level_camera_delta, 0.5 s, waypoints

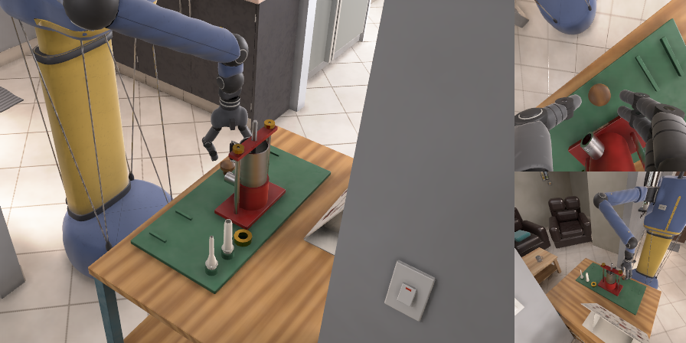R -41 1076 1415, -1 100 0, 97 1 26, 64, tips 0 -44 177, 15 42 178, -15 42 178. Base. Camera 2030, 3 63 78, 100 -5 0

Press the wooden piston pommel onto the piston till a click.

R497540498499500499501t500501500i500500500m500500500 B500500500
